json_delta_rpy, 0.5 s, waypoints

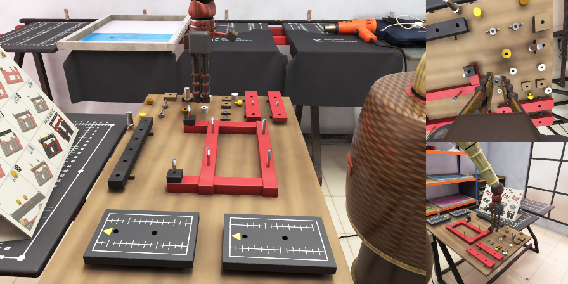R 591 -159 95, 1 0 -100, 1 -100 0, 20. Camera 370 729 461, 18 -85 -50, -98 -21 -1

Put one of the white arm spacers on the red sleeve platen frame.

{"arm": {"position": {"x": -24.1, "y": 89.5, "z": 48.8}, "rotation": {"roll": 0.1, "pitch": 0.3, "yaw": 0.0}, "grip": 0.10}}
